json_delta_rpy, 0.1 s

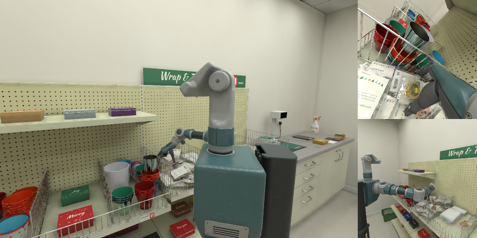R 407 -570 158, 5 -5 -100, 87 49 2, 96, tips 15 -9 124, 24 102 125, 6 102 125, -10 41 66, -22 39 60. Camera 49 501 616, 24 -96 -14, -97 -24 0

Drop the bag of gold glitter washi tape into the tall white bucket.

{"arm": {"position": {"x": 0.1, "y": 0.3, "z": -9.2}}}
